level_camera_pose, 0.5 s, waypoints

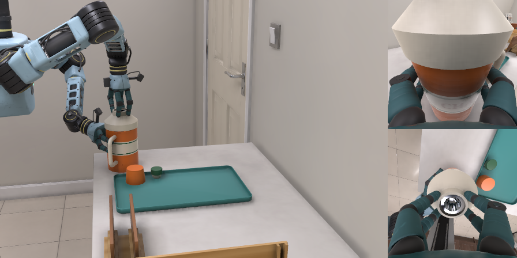R -260 449 1570, 0 100 0, 47 0 -89, 40, tips 19 -28 130, 19 28 131, -19 28 131, -19 -28 131. L -268 566 1574, 86 21 -47, -48 0 -88, 105, tips 19 61 131, 19 -61 131, -19 -60 132, -19 60 131. Base. Camera 663, 0 31 95, 100 0 0
R435612642500600500547500411040t500500500i500500500m500500500r500500500 L433641644586521453452500412105t500500500i500500500m500500500r500500500 B500500500

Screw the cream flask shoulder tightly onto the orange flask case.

R435612643500600500561500421057t499492500i500509500m500510500r500491500 L433642644586521453452500412090t500470503i499548500m499550499r499452500
